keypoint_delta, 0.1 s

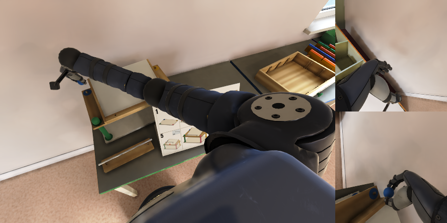R -408 497 504, 5 96 28, -90 -8 44, 25, tips 15 26 124, 24 66 125, 6 65 125, -10 43 56, -22 42 50. L -636 458 -121, -53 77 37, 63 64 -43, 78, tips 15 -1 124, 21 -93 126, 4 -93 125, -12 -94 122, -28 -95 107. Base. Head -40 56. Camera 765, 0 83 55, 100 0 0

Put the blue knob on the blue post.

R496531498485499507510501493t501513497i499495499m500494498r500499500l501499501 L501499501497498501503504497t500500500i500500500m500501500r500500500l500500501 B500500500
